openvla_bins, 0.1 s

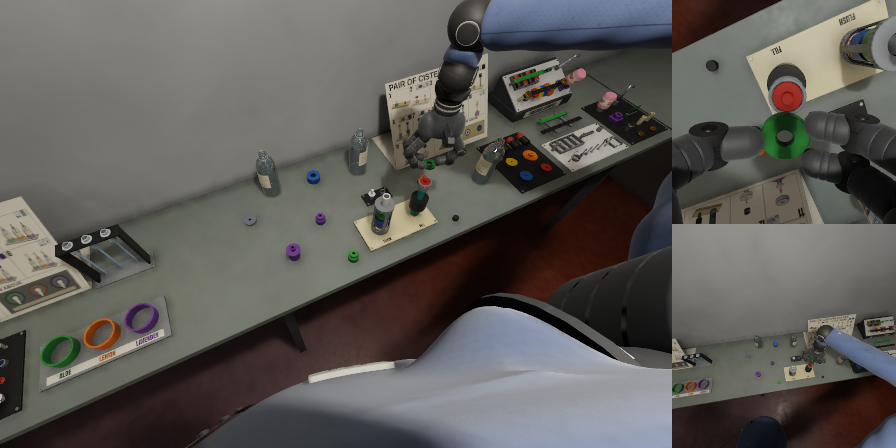R 260 -168 895, 2 57 82, -100 -1 2, 26, tips 0 -26 159, 15 23 160, -15 23 160. Base. Head -21 57. Camera 892, 0 -54 -84

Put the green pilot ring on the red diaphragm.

128 132 130 128 128 128 19 128 128 128 128 128 128 128 128 128 128 128 128 128 128
